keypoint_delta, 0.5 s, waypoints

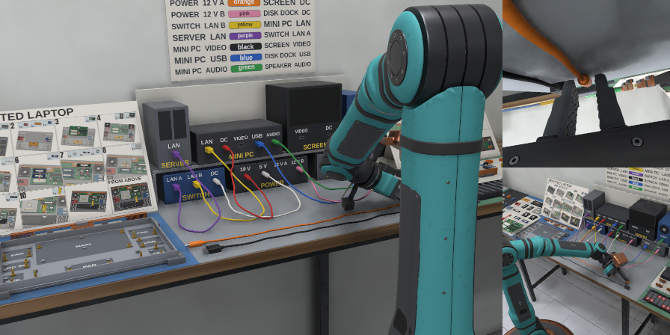R 365 397 1219, 77 55 32, -39 0 92, 20. Camera 415, -1 24 97, 100 4 0

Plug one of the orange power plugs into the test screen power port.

R501503500492500519508500483
